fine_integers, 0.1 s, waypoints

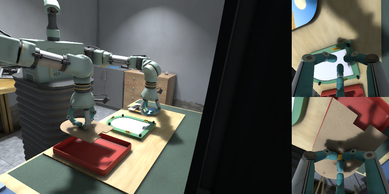R 460 -151 106, 0 1 -100, 14 -99 -1, 12, tips 0 -15 132, 12 7 132, -12 6 132. L 553 195 80, 0 0 -100, 95 32 0, 19, tips 0 17 133, 15 -9 132, -15 -9 133. Base. Camera 984 -554 443, -50 82 -30, 84 54 8
46010,-15144,10589,-31266,-2162,-45,1229,0,-1527,13199,1207,682,13180,-1165,640,13191,55339,19473,8013,-18285,-25517,-46,1917,0,1748,13257,1534,-907,13247,-1490,-909,13267,0,0,0

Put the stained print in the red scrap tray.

46364,-23897,11540,-31290,-2158,-17,0,0,-786,12651,161,84,12373,-117,92,12422,56799,13941,6872,-20423,-23825,-44,1958,0,1795,13254,1549,-906,13241,-1497,-922,13261,-39,13,0
